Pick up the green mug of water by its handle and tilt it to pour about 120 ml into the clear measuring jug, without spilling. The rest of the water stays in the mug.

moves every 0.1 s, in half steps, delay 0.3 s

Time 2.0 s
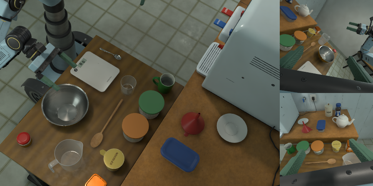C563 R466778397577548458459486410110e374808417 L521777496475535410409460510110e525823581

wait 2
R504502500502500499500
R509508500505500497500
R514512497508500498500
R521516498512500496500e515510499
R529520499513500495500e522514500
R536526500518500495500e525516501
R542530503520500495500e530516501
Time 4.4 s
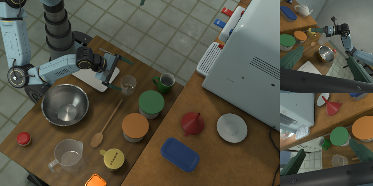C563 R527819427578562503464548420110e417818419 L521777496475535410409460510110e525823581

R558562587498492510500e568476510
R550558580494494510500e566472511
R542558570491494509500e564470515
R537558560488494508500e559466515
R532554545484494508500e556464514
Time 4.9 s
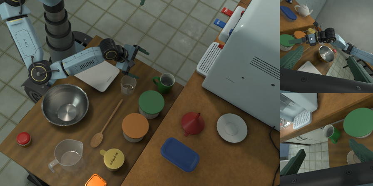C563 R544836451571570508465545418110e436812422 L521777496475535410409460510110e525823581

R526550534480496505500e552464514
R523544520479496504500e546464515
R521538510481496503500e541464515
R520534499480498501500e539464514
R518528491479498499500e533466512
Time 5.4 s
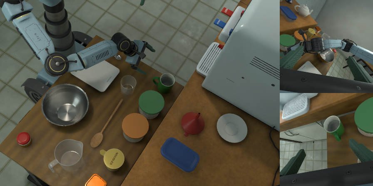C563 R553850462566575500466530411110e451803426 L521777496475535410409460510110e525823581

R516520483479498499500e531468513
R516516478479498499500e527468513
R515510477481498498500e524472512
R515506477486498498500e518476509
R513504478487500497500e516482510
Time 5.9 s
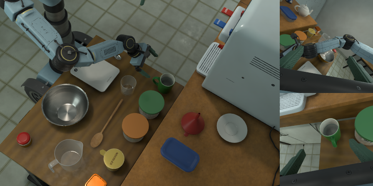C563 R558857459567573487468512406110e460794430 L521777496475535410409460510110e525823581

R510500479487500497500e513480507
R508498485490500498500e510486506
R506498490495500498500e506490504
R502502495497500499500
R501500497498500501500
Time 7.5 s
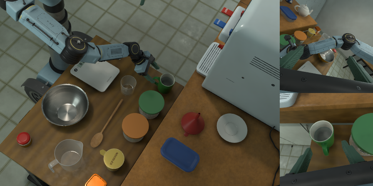C563 R562871454563575481471500404060e468795441 L521777496475535410409460510110e525823581

R511524499
R513516498
R516512496
R516512496
hold
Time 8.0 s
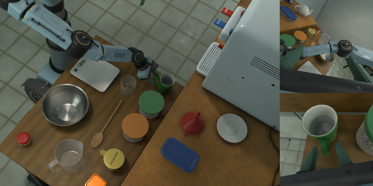C563 R565882455558580484474500403043e470800450 L521777496475535410409460510110e525823581

hold
hold
R500500500500500500460
R500500500500500500460
R500500500500500500465
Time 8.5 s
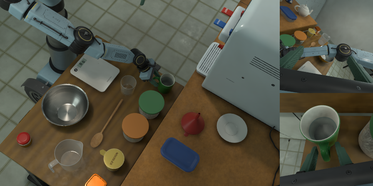C563 R568884454559580484474500403043e471803457 L521777496475535410409460510110e525823581

hold
hold
hold
hold
hold
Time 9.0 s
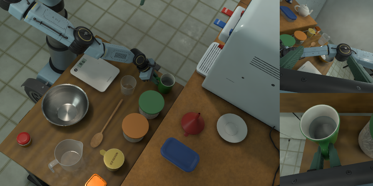C563 R568884454559580484474500403014e471803456 L521777496475535410409460510110e525823581

hold
R502492499
R502484499
R502472499
R503466501
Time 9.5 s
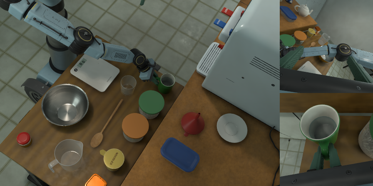C563 R567884454559580485474500403014e471803456 L521777496475535410409460510110e525823581

R502468499
R502474499e504478482
R500484500
hold
R500498500
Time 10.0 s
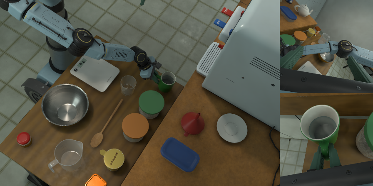C563 R567878454558580484474500403014e471797450 L521777496475535410409460510110e525823581

hold
hold
hold
R503498501
hold
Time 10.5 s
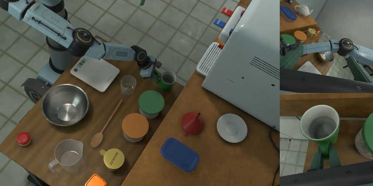C563 R567877454558580484474500403014e471797450 L521777496475535410409460510110e525823581

hold
R502496499498500496500
hold
hold
R499486498
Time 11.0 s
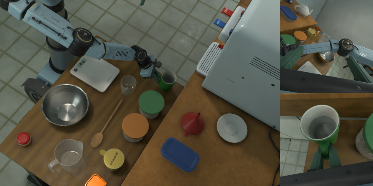C563 R568877454558580485474500403014e472797450 L521777496475535410409460510110e525823581

R496472496
R494456492
R492444493
R488430490
R482422487
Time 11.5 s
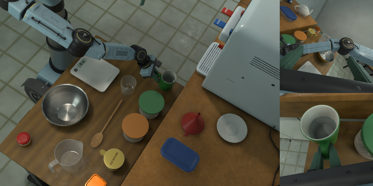C563 R567873453558580484474500403014e471793445 L521777496475535410409460510110e525823581

R477424480501502497500
R470430477501506497500e480448452
R460442469499510498500
R449452461499514498500
R434470448500518500500
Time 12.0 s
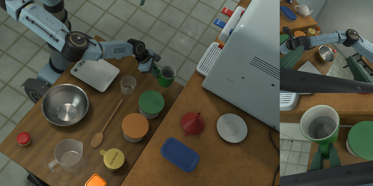C563 R562855450558580484473500404014e466780432 L521777496475535410409460510110e525823581

R425480440500524500500
R417490434501526497500e442488447
R415492433501526497500e435486448
R411496431499528498500e434494453
R408496430500528500500e431492456
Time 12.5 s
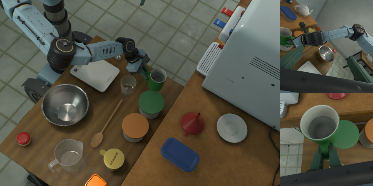C563 R547846439555580475459500409014e456774420 L521777496475535410409460510110e525823581

R408494430500528500500
R409494432499528498500
R409494432499528498500
R410496433500528500500e429492475
R409496432497530499500
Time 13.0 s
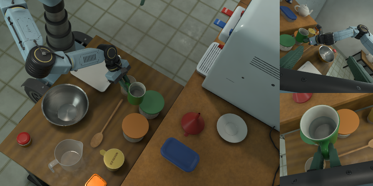C563 R521845419547580462436501423014e434772406 L521777496475535410409460510110e525823581

R409494432497528499500
R408496432500528500500
R409494432499528498500
R411494435497528499500e430492495
R408494434498528501500
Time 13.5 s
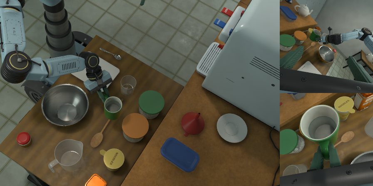C563 R499844403536580452420501440014e417771401 L521777496475535410409460510110e525823581

R412492437500526500500
R408492434497528499500
R409494436497528499500
R412494437497526499500
R417492441497524499500
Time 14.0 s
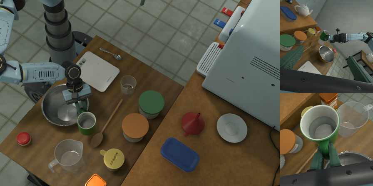C563 R472843383521580444406501465014e392770400 L521777496475535410409460510110e525823581

R424494447498524501500
R437494456498520501500
R448494464498516501500
R461494472497512499500
R473496482497508499500
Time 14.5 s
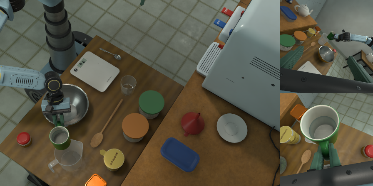C563 R452842369509580441401501487014e378770403 L521777496475535410409460510110e525823581

R487496491
hold
hold
R497498499496500506500
R496500497496500513500e524496490
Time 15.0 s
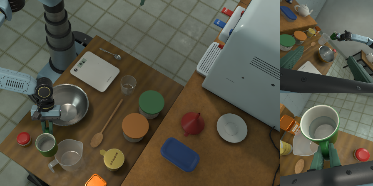C563 R442842362503580440400501496014e372770405 L521777496475535410409460510110e525823581

R496504496497500520500
R496504496497500521500
R492504497497500526500
R494504496497500529500
R496506496497500529500
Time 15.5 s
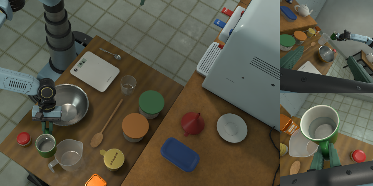C563 R441843361494579440401490497014e378770403 L521777496475535410409460510110e525823581

R498510496497500529500
R502510499497500529500
R504510500497500530500e563500491
R505508502497500530500
R504506500497500529500
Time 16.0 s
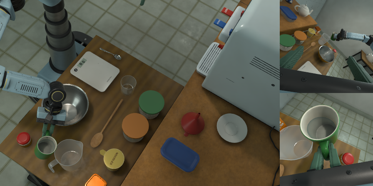C563 R440846360474575439407464497014e390771400 L521777496475535410409460510110e525823581

R502510504497500529500
R503508501497500529500
R503506501497500526500
R503502501497500524500
R501500502496500522500
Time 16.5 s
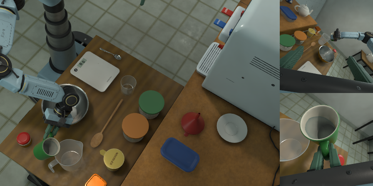C563 R441849360454564438420440497014e406773400 L521777496475535410409460510110e525823581

R501500502497500521500
R501498502498500519500
R501498502498500519500
R501498502496500518500
R503498501497500517500
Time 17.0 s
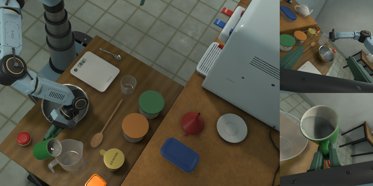C563 R441850360442553438434424498014e415776401 L521777496475535410409460510110e525823581

R502496499497500517500
R503496501496500515500
R503496501496500515500
R503496501499500516500
R503496501499500516500
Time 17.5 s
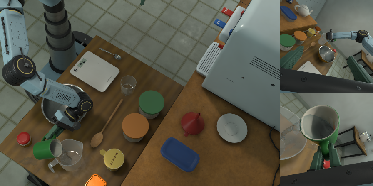C563 R441850360434542438447415498014e422779403 L521777496475535410409460510110e525823581

R503494501496500515500
R503494501496498515500
R503496501497500517500
R503494501497500517500
R503494501497500513500
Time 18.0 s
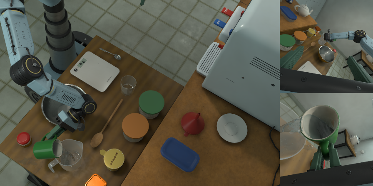C563 R442850360429532438460408499014e428782405 L521777496475535410409460510110e525823581

R501496502499500503500
R498500501498500492500
R495504498498500479500
R493504499500500469500
R496502500501500466500
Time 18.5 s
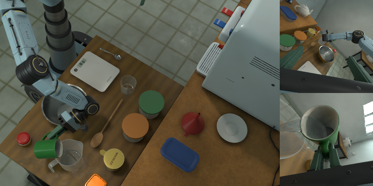C563 R443849360426526437468405499014e430783406 L521777496475535410409460510110e525823581

R496500500501500466500
R497498499499500467500
R498496501498500465500
R500494500500500464500
R497492499501500466500
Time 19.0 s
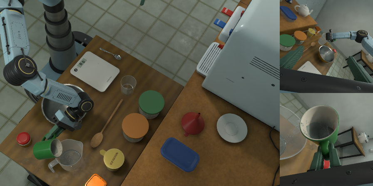C563 R441850360437547438442419498014e417777401 L521777496475535410409460510110e525823581

R497488499499500467500
R497484499498500465500
R496484500501500466500
R496482500501500466500
R496482500501502466500
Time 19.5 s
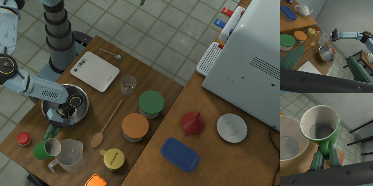C563 R441849360456565438418443497014e400772400 L521777496475535410409460510110e525823581

R496482500499500467500
R497484499498500465500
R500488500500500464500
R500490500500500469500
R500490500500500473500
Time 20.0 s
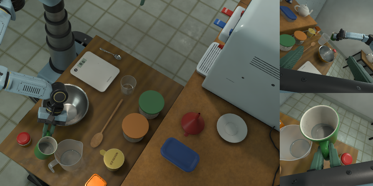C563 R440845360477576439405469497014e386770401 L521777496475535410409460510110e525823581

R501492502499500480500
R501494502499500485500
R502496499498500492500
hold
R500496500
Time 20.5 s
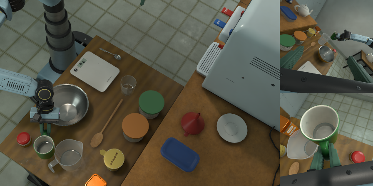C563 R440843360500580440400497497014e372770405 L521777496475535410409460510110e525823581

hold
R501498502499500498500
R511498508499498498500
R522498516498494501500
R539498528498488501500
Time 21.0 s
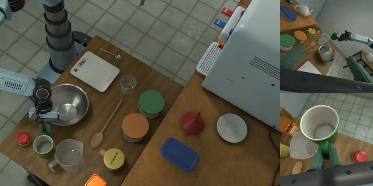C563 R440842360502580440400500497014e372770406 L521777496475535410409460510110e525823581

R552500536497484499500
R566500547497480499500e541494484
R578502557500476500500
R588498563500474500500
R590502567500474500500
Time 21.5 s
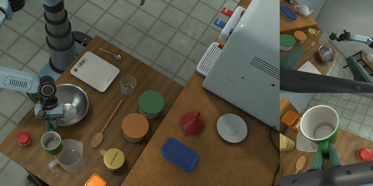C563 R448843365507580440401500489014e376770404 L521777496475535410409460510110e525823581

R592500568497472499500
R594500567497472499500e576498491
R592502568500472500500e580496495
R592500568500472500500
R592500568499472498500
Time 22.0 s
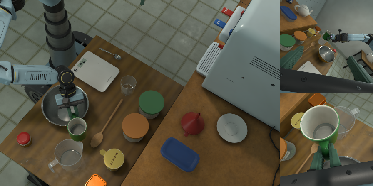C563 R474844384522580444407500463014e397770400 L521777496475535410409460510110e525823581

R592500570497472499500
R592500570497472499500e581504513
R591500568499472498500e581498518
R591500568499472498500e582500524
R591500568499472498500e576506526
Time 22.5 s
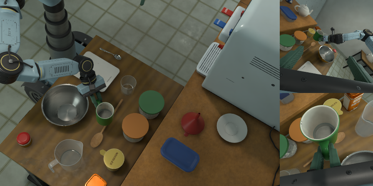C563 R499845402536580452420499440014e419771401 L521777496475535410409460510110e525823581

R592498570499472498500e573506530
R590504571500472500500e573508535
R592498570499472498500e571502538
R589500569499472498500e572506544
R591498568499472498500e566508547
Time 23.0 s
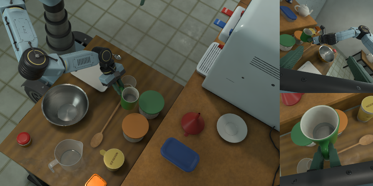C563 R524846421547580463438500421014e441772409 L521777496475535410409460510110e525823581

R588502568499474498500e561510550
R582508564499476498500e558516553
R575516560499478498500e556518557
R560526548499482498500e547524553
R547534535498486496500e537530546
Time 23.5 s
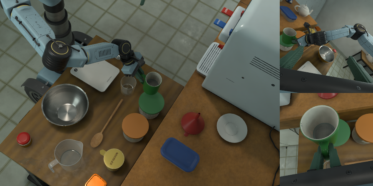C563 R548847439555580476460500408014e459774423 L521777496475535410409460510110e525823581

R535548525499492498500
R528554520499496498500
R519564515499498498500
R514572511
R513574507
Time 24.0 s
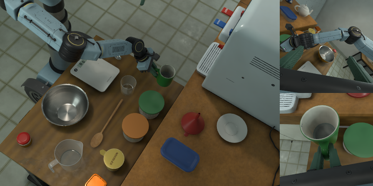C563 R563857450557580484473499404014e468783436 L521777496475535410409460510110e525822581

R511570508
R507558505499500498500
R504546503
R502532499
R502524499
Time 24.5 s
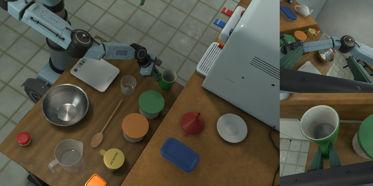C563 R567875454558580484474500403014e471797450 L521777496475535410409460510110e525822581

R501520497
R499518498
R500510500
hold
hold
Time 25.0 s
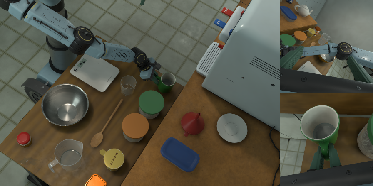C563 R567883454558580484474499403014e471802456 L521777496475535410409460510110e525822581

R500498500500500500500
hold
hold
hold
R500500500500500500530
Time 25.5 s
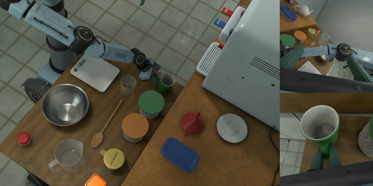C563 R568884454559579484474500403014e471802456 L521777496475535410409460510110e525823581

hold
hold
R500502500
hold
R490494503
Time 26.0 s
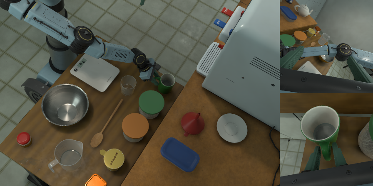C563 R568884454559579484474500403043e471802457 L521777496475535410409460510110e525823581

R479486506501500502506
R475472504500500500500
R476456505500500496518
R482430505498500492500
R487410502497500490518
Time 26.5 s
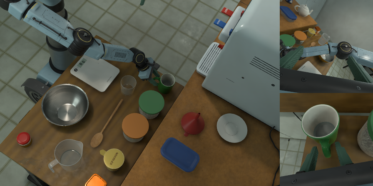C563 R565882455558580484474500403050e470799448 L521777496475535410409460510110e525823581

R492404502497500490500
R494408501497500490507e488448459
R496428502498500492500e493458472
R496448502499500494500e492470479
R498474501
